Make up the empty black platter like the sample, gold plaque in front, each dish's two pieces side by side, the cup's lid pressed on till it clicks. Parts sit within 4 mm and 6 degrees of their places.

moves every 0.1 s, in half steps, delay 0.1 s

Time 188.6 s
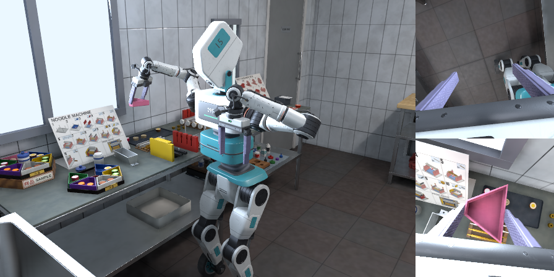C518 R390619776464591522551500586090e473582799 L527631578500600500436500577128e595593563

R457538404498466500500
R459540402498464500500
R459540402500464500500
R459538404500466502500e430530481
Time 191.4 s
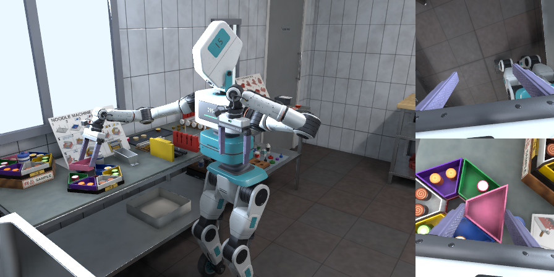C518 R345672663473591468424500565090e413628738 L527631578500600500436500577128e595592563

R500538500
R500548500
R500546500
R500528500
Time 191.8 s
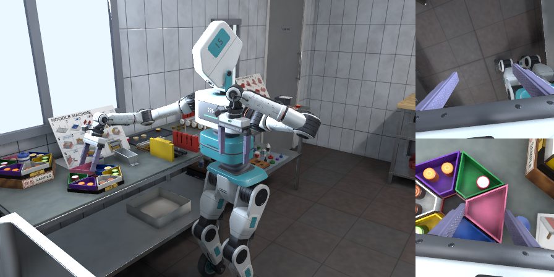C518 R345681663473591468424500565090e414632739 L527631578500600500436500577128e595593563

R500512500500500500508
hold
hold
hold
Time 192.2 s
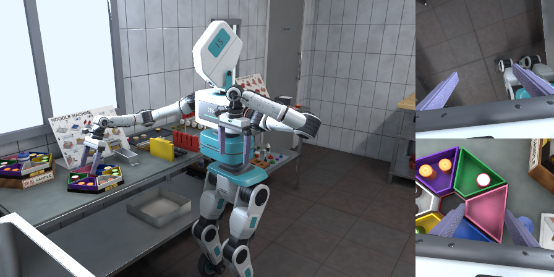C518 R345682663473591468424500565094e414632739 L527631578500600500436500577128e595592564

hold
hold
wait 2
R500478500
R503456505
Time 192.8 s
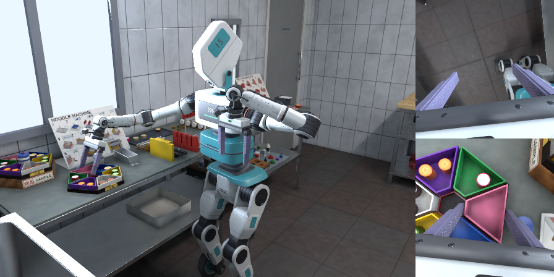C518 R345681663473591468424500565098e414632739 L527631578500600500436500577128e595593564

R517440523502500498500
R533440546505500497460
R546456568505498495460
R556480582505498493460
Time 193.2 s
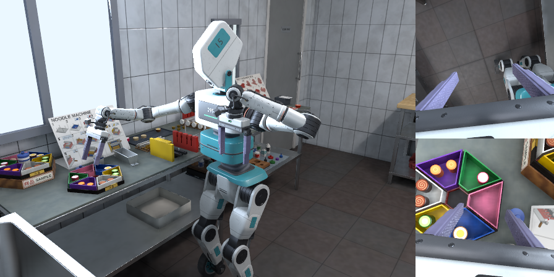C518 R351669672474592470424500564098e415627748 L527631578500600500436500577128e595592563

R559492588507498493500
R559494590507496493467
R556494594507496493500
R554494596507496493500
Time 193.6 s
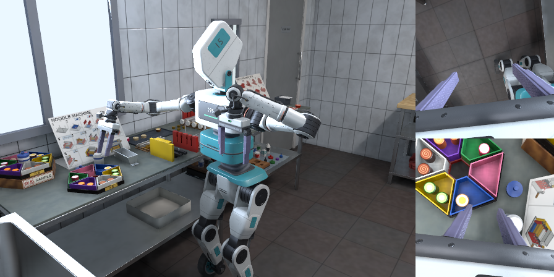C518 R363667692478594474422499563058e422620768 L527631578500600500436500577128e595593563

R549496597507496493500
R547494599507498491500
R543494600507498491500
R539494599507498493500
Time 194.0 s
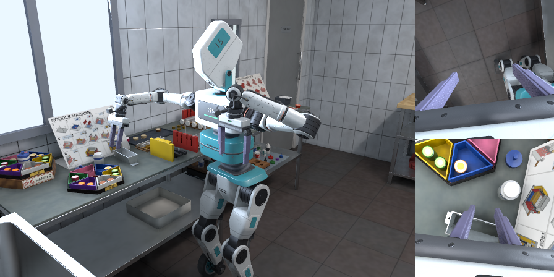C518 R373666713483596479421500561046e435603784 L527631578500600500436500577128e595593564

R535494601507496493500e563418538
R532492602507496493500e560436530
R526492603507498493500e557444523
R524494605509498493500e552452516
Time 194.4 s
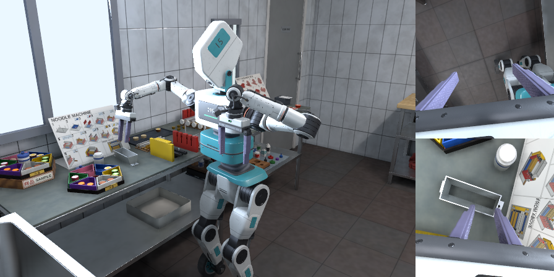C518 R380664736488598483420500560046e448587791 L527631578500600500436500577128e595592564

R520494606509498493500e548464514
R516492606509496495500
R512492605509496495500
R509494607507498493500
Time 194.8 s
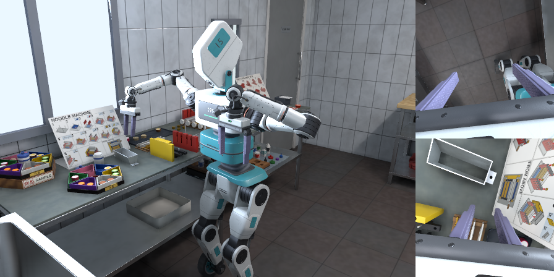C518 R383663759491599489418499558046e458580794 L527631578500600500436500577128e595592564

R505494606507498493500
R501494606509498495500
R497492607509498495500
R495494607509498495500
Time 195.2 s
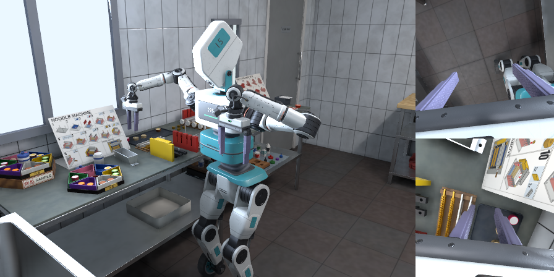C518 R384661783496600494417500556046e460580794 L527631578500600500436500577128e595592564

R492506604509498495500
R491522598509498495500
R492552576507498495500
R494576550
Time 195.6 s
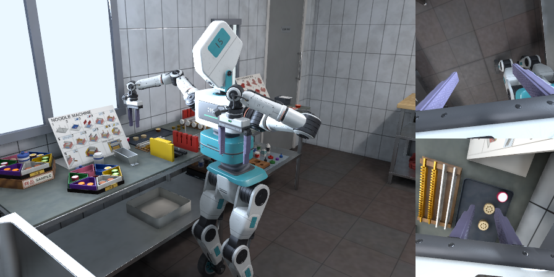C518 R382666803500600499417501555046e455584794 L527631578500600500436500577128e595592564

R496572526504498501500
R498554510
R500528502502500500500
hold
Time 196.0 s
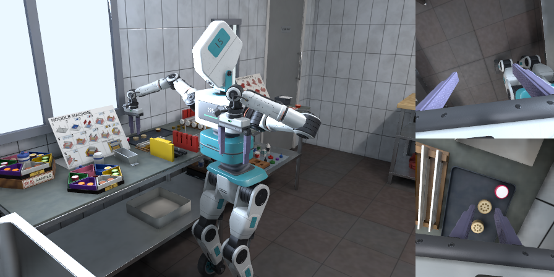C518 R381678807500600500416500554046e452588793 L527631578500600500436500577128e595592564

hold
hold
R500518498
R498536498
R498538498
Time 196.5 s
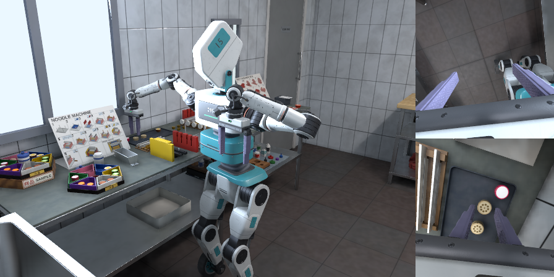C518 R381681806500600500416500554046e451589793 L527631578500600500436500577128e595592564

R500528500
R500514498
hold
R500500500
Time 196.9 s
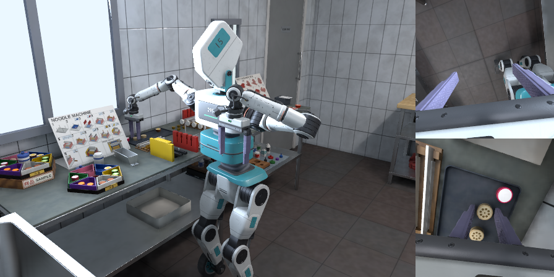C518 R381686806500600500416500554046e450590793 L527631578500600500436500577128e595592564

R500500502500500500497
R500500502500500500496
hold
hold
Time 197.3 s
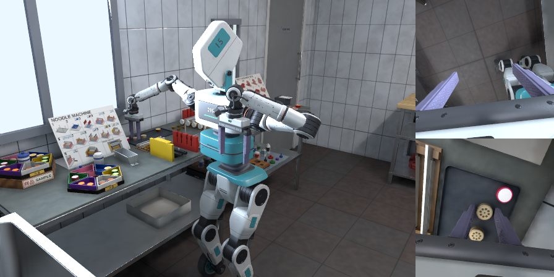C518 R381686806500600500416500554042e450590793 L527631578500600500436500577128e595592564

R500500498500500500497
hold
R500498500500500500497
hold
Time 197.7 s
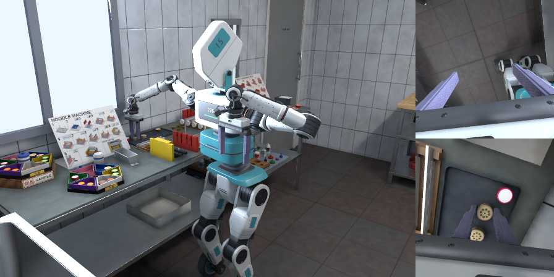C518 R381686806500600500416500554036e450590793 L527631578500600500436500577128e595592564

R500500502500500500497
hold
R500498500
R500478498e509500506
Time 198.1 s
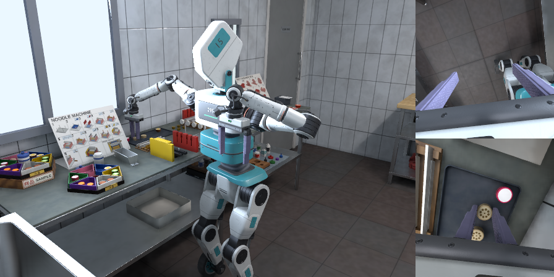C518 R381686806500600500416500554034e450590793 L527631578500600500436500577128e595592564

R500458500
R500448500
R500452500
R500470500
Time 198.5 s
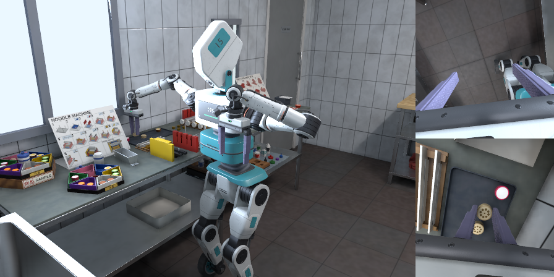C518 R381676806500600500416500554035e453588794 L527631578500600500436500577128e595592564

hold
hold
hold
hold
R501478496
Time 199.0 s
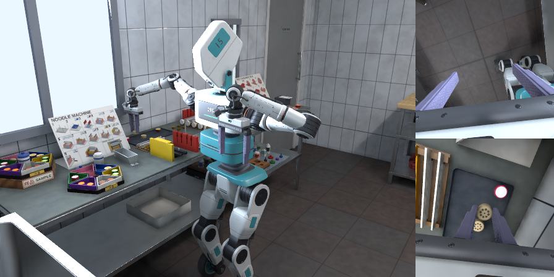C518 R381674806500600500416500554035e453587794 L527631578500600500436500577128e595592564

R500456486
R503446456501496504500
R504452424503492505500
R505468404505492507500
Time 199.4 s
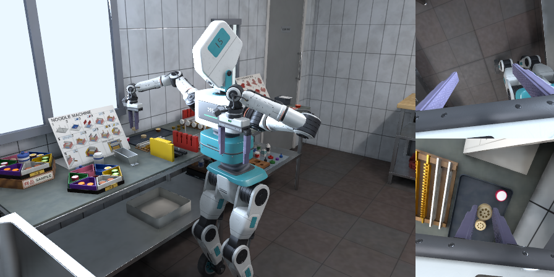C518 R382664797497600502415497552035e457582794 L527631578500600500436500577128e595592564

R505490393503492507500
R501498391503492507500
R499500392503490507500
R495500392501490506500e481510495
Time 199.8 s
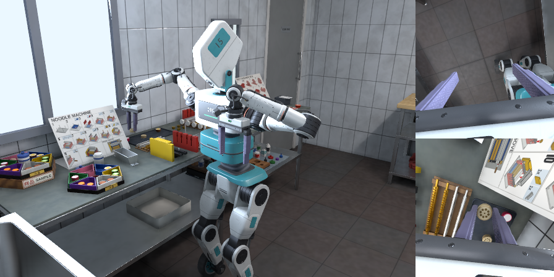C518 R382663773492600505412490546035e458578793 L527631578500600500436500577128e595592563

R491500391501490506500e469520493
R487500391503490509500e457526489
R485500392503490509500
R481500392501490508500
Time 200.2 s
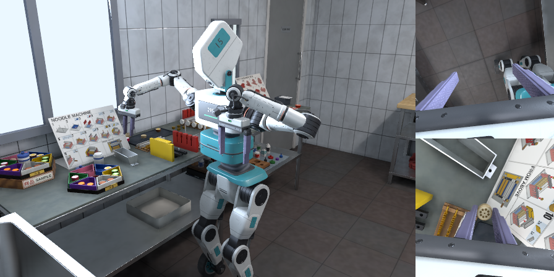C518 R380662750485599507409484539035e449584791 L527631578500600500436500577128e595592564

R477500393503490507496
R473500392503490507509
R468502396503492509500
R464500397503492509500
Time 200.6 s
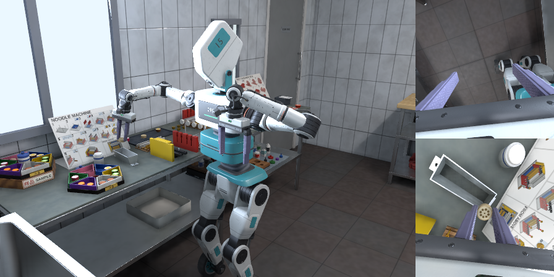C518 R375663726480598507408478532034e432607781 L527631578500600500436500577128e595592564

R460500396503490509500e431612400
R458500394503490509500e443562402
R456498396502490511500e450528405
R451498399502490511500e457506412
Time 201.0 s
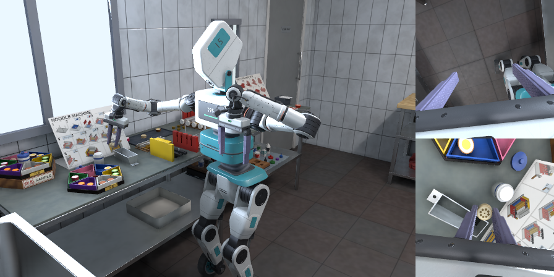C518 R366662704473596508407472525035e419624759 L527631578500600500436500577128e595592564

R447498400500490510500e465502413
R444498404500490510500e472502410
R442502406500488510500
R438502407500488510500
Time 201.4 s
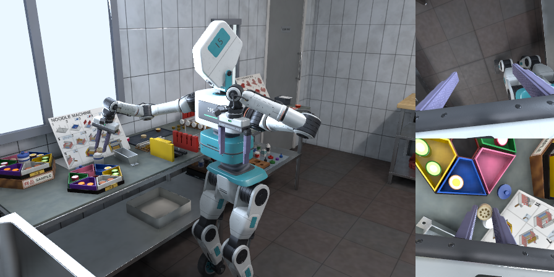C518 R354662682467594507408466518035e412624738 L527631578500600500436500577128e595592563

R436504409500490510500
R437520413501492508500
R443536424499492508500
R461548449499494508500
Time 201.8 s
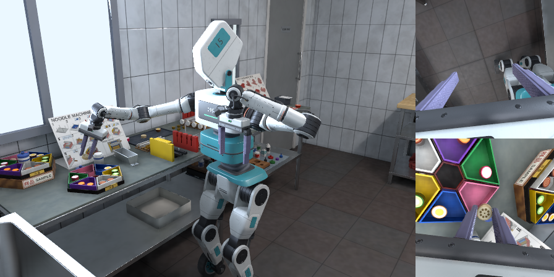C518 R341665663461592506409461512035e411621718 L527631578500600500436500577128e595592564

R481550477
R493534495498498502500
R498514502
hold
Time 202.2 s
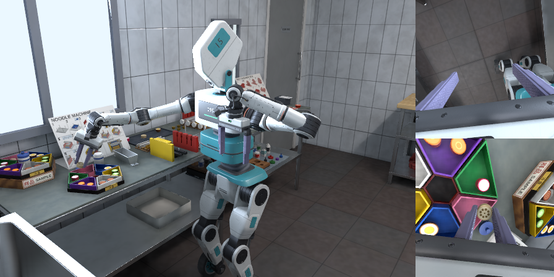C518 R339672660459591504409459510035e412624715 L527631578500600500436500577128e595592564

hold
R500520502
R500540502
R500548500
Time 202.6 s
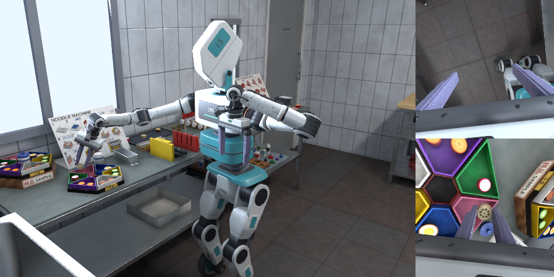C518 R339676660459591504409459510035e412625716 L527631578500600500436500577128e595592564

R502542500
R500526500
R500512500500500498510
R500504500500500498507
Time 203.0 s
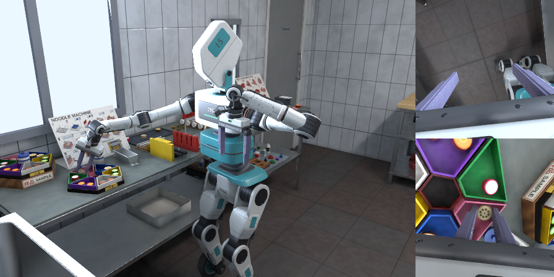C518 R339682660460591505409459510035e413628716 L527631578500600500436500577128e595592564

hold
hold
hold
hold
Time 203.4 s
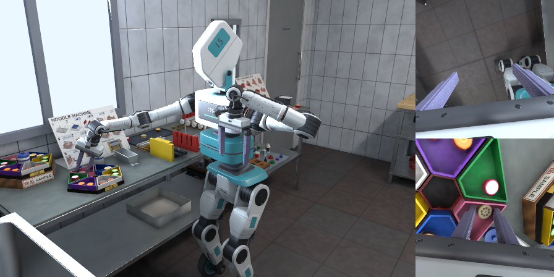C518 R339682660460592505409460510042e413628716 L527631578500600500436500577128e595592564

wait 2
R500478500
R502454502
R508428513
R516416529500504498505
